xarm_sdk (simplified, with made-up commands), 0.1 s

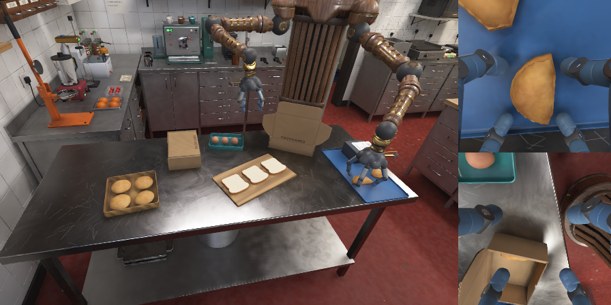R 595 -272 1085, 0 14 -99, -87 49 7, 109, tips 0 -64 179, 65 0 179, 0 64 179, -64 0 179. L 815 382 907, -1 -1 -100, 36 93 -1, 92, tips 0 56 179, 56 0 179, 0 -56 179, -56 0 179. Base. Camera 1923 11 1723, -77 -24 -59, -32 95 4
right.set_servo_cartesian([594.9, -271.7, 1084.7, 176.0, 7.0, -120.0])
right.set_gripper_position(474)
right.move_thumb(0.0, -64.3, 179.0)
right.move_index(64.7, 0.4, 178.9)
right.move_middle(-0.2, 64.3, 178.7)
right.move_ring(-64.3, 0.1, 179.0)
left.set_servo_cartesian([815.0, 382.2, 906.5, -179.5, -0.4, 158.6])
left.set_gripper_position(401)
left.move_thumb(0.0, 55.5, 178.7)
left.move_index(56.0, 0.2, 178.6)
left.move_middle(0.3, -56.2, 178.8)
left.move_ring(-56.1, -0.1, 178.9)
base.move(0.0, 0.0, 0.0)

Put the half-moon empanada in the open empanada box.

right.set_servo_cartesian([593.7, -271.2, 1085.3, 176.0, 7.0, -120.0])
right.set_gripper_position(478)
right.move_thumb(0.0, -65.2, 179.0)
right.move_index(65.1, 0.4, 179.0)
right.move_middle(-0.2, 65.1, 178.8)
right.move_ring(-65.2, 0.1, 179.0)
left.set_servo_cartesian([814.4, 382.9, 899.9, -179.8, -0.1, 158.7])
left.move_thumb(0.0, 56.3, 178.7)
left.move_index(56.0, 0.2, 178.5)
left.move_middle(0.3, -56.1, 178.6)
left.move_ring(-56.1, -0.1, 178.7)
base.move(0.1, 0.0, 0.0)
